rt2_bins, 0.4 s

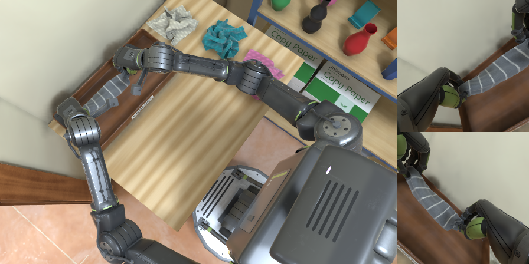R 661 -107 112, 21 4 -98, 96 17 21, 0, tips 16 44 122, 21 58 125, 4 56 124, -13 53 122, -27 55 109. L 675 92 110, 15 -1 -99, -98 14 -15, 0, tips 16 -43 122, 21 -58 125, 4 -58 124, -12 -55 122, -28 -57 109. Base. Camera 227 96 933, 14 -21 -97, -81 -59 1

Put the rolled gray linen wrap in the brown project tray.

0 127 128 120 128 128 128 255 128 128 128 128 128 128 128 128 128 128 128 128 128 128 128 127 128 119 128 128 128 255 128 128 128 128 128 128 128 128 128 128 128 128 128 128 128 128 128 128
